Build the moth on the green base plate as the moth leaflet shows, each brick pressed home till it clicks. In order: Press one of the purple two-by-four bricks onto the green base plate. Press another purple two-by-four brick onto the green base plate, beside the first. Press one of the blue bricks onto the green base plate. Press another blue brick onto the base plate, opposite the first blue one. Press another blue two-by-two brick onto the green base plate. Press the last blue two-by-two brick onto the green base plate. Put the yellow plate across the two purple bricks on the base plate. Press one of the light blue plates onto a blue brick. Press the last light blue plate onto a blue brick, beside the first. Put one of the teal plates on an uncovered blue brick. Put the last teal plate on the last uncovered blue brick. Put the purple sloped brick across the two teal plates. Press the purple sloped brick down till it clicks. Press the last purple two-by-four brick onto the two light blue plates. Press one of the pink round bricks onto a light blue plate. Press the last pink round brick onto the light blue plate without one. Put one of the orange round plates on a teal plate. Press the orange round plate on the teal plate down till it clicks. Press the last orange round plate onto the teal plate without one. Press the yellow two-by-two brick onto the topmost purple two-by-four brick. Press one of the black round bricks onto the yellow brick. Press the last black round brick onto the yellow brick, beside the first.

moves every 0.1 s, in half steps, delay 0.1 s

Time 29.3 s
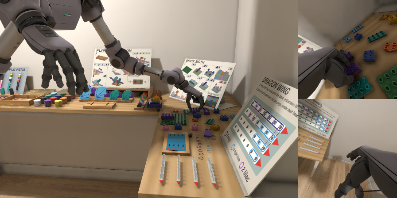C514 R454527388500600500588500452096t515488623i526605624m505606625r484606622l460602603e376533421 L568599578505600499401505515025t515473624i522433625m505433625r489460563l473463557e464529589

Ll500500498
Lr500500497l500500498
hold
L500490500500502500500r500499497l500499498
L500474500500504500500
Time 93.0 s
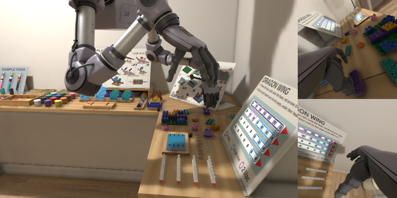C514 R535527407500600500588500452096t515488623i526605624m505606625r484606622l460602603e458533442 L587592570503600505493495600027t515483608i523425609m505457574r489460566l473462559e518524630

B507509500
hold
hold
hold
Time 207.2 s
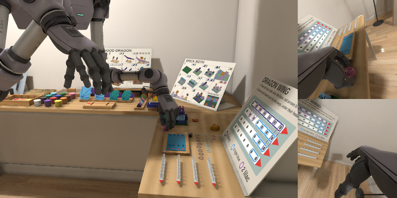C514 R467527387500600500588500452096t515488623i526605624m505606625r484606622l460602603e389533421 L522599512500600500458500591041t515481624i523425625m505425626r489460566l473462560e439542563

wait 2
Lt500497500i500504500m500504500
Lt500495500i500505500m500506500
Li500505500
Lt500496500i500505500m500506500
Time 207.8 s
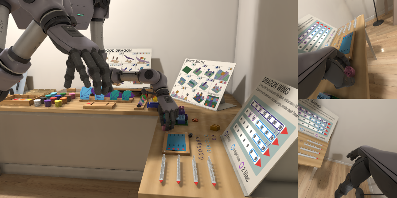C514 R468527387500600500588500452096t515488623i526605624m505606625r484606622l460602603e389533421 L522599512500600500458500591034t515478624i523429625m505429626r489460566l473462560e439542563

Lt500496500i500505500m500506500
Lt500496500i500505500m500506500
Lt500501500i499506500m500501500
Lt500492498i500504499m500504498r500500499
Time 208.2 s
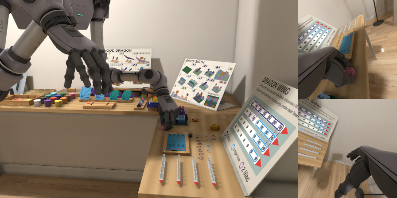C514 R468527387500600500588500452096t515488623i526605624m505606625r484606622l460602603e389533421 L522599512500600500458500591027t515476625i522434626m505434626r489460566l473462560e439542563

Lt502476493i499510497m500511495r500500497l500500498
Lt504461485i499516494m500517492
Lt505460483i499519493m500519491r500500497l500500497
Lt505461483i498521492m500520491r500500497
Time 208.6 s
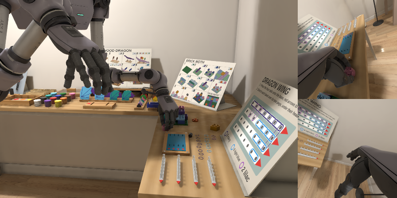C514 R468527387500600500588500452096t515488623i526605624m505606625r484606622l460602603e389533421 L522599512500600500458500591024t515473624i522435625m505435625r489460564l473462558e439542563

Ll500500498
Lr500500497l500500498
Lr500500497l500500498
L501490502
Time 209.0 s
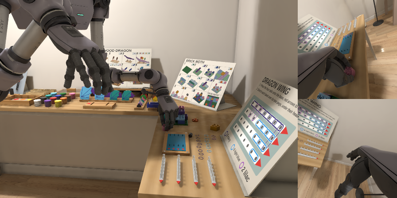C514 R468527387500600500588500452096t515488623i526605624m505606625r484606622l460602603e389533421 L522599512500600500458500591023t515473624i522435625m505435625r489460560l473462555e439542563

L503474503500498500500r500499497l500499498
L515460513500494500500
L533456529498488501500
L552458547498482501500r500499499l500499498
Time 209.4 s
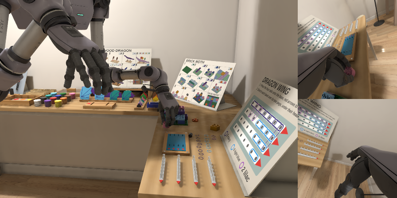C514 R467527387500600500588500452096t515488623i526605624m505606625r484606622l460602603e389533421 L524593514500600500455500589023t515473624i522435625m505435625r488459557l473461553e441541566

L566464558498478501500
L567474560498478501500
L563484557498480501500
L548500544500484500500
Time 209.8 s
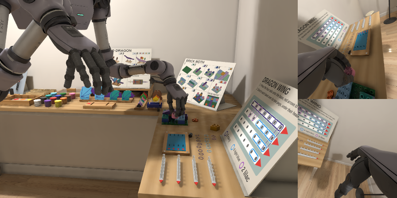C514 R468527387500600500588500452096t515488623i526605624m505606625r484606622l460602603e389533421 L537586526499600498443501582023t515473624i522435625m505435625r488458556l472461551e452539579

L529516526500490500500
L509522511
hold
hold
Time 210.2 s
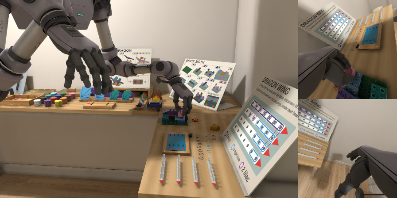C514 R467527387500600500588500452096t515488623i526605624m505606625r484606622l460602603e389533421 L542589531499600498438501578023t515473624i522435625m505435625r488458556l472461551e454538582

hold
hold
L501502502499498498500
L502504504497498499500
L501504502
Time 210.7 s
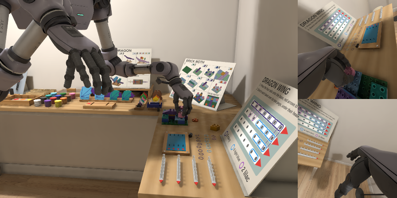C514 R468527387500600500588500452096t515488623i526605624m505606625r484606622l460602603e389533421 L542589531500600498437502578023t515473624i522435625m505435625r488458556l472461551e454538582

L502504499
L501504497
L500504500
hold
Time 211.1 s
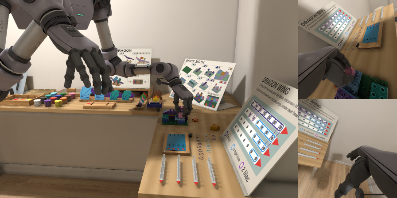C514 R468527387500600500588500452096t515488623i526605624m505606625r484606622l460602603e389533421 L543590531500600497437502578023t515473624i522435625m505435625r488458556l472461551e454538582

hold
hold
L498506501
L498512501
L498514501
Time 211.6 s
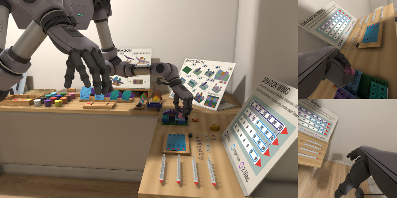C514 R468527387500600500588500452096t515488623i526605624m505606625r484606622l460602603e389533421 L543590531500600497437503578023t515473624i522435625m505435625r488458556l472461551e454538582

L496518502
L497518503
L497520503
hold
hold
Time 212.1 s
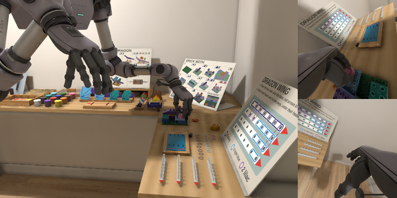C514 R468527387500600500588500452096t515488623i526605624m505606625r484606622l460602603e389533421 L543591531500600497437503578023t515473624i522435625m505436625r488458556l472461551e454538582

L496510502t503469489i499515495m500515494r500499500l500499500
L498502501t501489497i500505498m500505498r500499500
Lt500501500i500499500m500501500r500501500l500501500
Lm500500499r500501500l500501500
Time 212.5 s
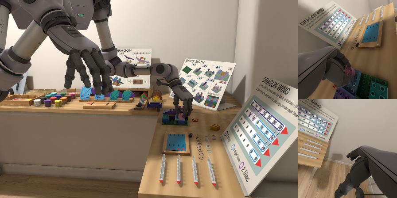C514 R468528387500600500588500452096t515488623i526605624m505606625r484606622l460602603e389533421 L543591531500600497437502578025t515474624i522434625m505434625r488457556l472460551e454538582

Lt500501500m500500499
L498502501i500499500m500499500
Lt500502500i500497500m500497500
Lt500506500i501493500m500493501r500501503l500501502
Lt500507500i501492500m500490500r500501505l500501505
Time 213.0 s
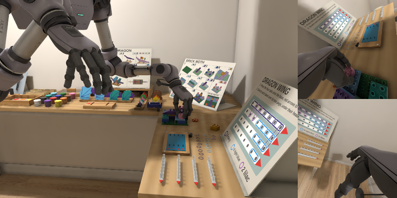C514 R468527387500600500588500452096t515488623i526605624m505606625r484606622l460602603e389533421 L543591531500600497437502578030t515477624i522431625m505432625r488458556l472461551e454538582

Lt500505500i501495500m500493500r500501505
Lt500501500m500498500r500501506l500501505
L500490500r500501505l500500504
L500476500l500500503
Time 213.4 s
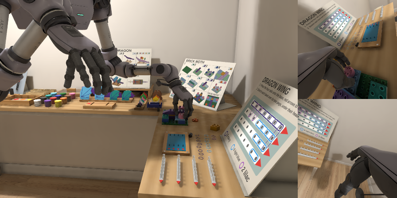C514 R467527387500600500588500452096t515488623i526605624m505606625r484606622l460602603e389533421 L542591531500600497437502578042t515482624i523425625m505425625r489460564l473462558e454538582

L500462500r500500502
L502454499
L500464500
L501484502
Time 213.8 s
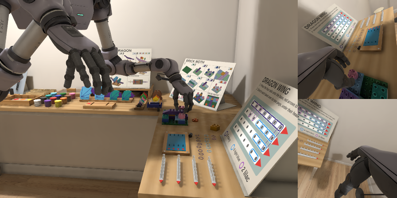C514 R468527387500600500588500452096t515488623i526605624m505606625r484606622l460602603e389533421 L543583531500600497437502578041t515481624i523425625m505425625r489460566l473462559e455537584

L500498500
hold
hold
L500500500
hold
